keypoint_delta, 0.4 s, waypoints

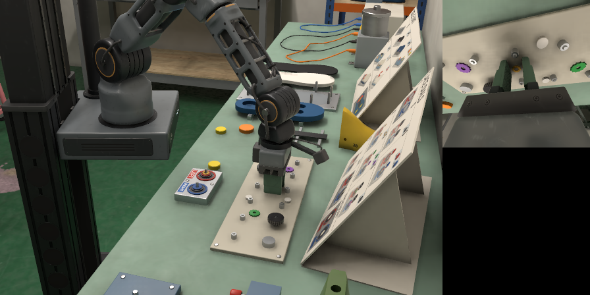R 114 599 974, 0 100 0, -29 0 -96, 24. Base. Camera 1469, 0 46 89, 100 1 0

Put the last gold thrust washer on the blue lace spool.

R500501500495501485505501515 B500500500
